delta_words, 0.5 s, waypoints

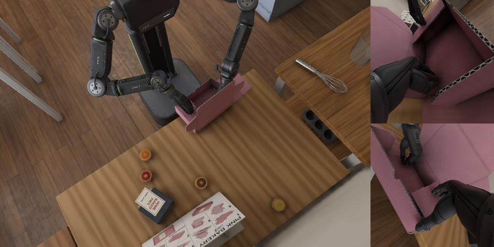R -116 1265 593, 8 98 -19, 87 -16 -47, 81, tips 16 -9 103, 18 83 105, 3 89 105, -10 90 102, -23 87 86. L 69 1327 651, 8 99 -12, 50 7 86, 0, tips 13 -33 103, 17 -42 104, 2 -42 103, -10 -41 101, -23 -42 91. Base. Camera 2122, -8 93 37, 100 9 0

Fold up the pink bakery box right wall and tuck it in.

R left 21 down 6 away 1 tipaway 5 ccw 22 tipleft 2 close 1t497501500i500496501m500500500l500501500 L right 3 down 15 away 1 tipaway 1t506466477i498519489m502508495r500502499l500499500 B500500500
